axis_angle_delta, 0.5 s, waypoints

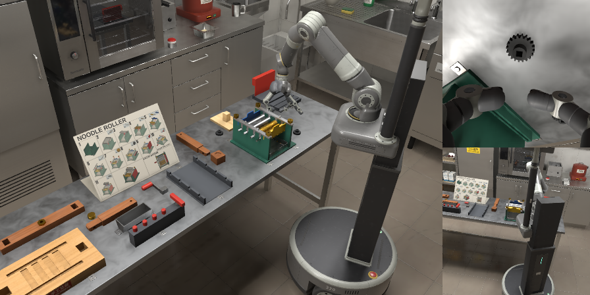R 498 -151 921, -2 27 -96, -88 -46 -11, 24, tips 0 -25 158, 30 125 157, 0 23 160, -30 125 157. Base. Camera 1 1775 2115, 32 -74 -59, -92 -40 1

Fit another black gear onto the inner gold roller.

position: 1.6 -2.1 -0.8; rotation: -0.49 0.12 0.86 22.9; gripper: 2.4; thumb: 0.0 0.1 -0.1; index: 0.0 0.0 0.0; middle: 0.0 0.0 0.0; ring: 0.0 0.0 0.0
base: 0.0 0.0 0.0
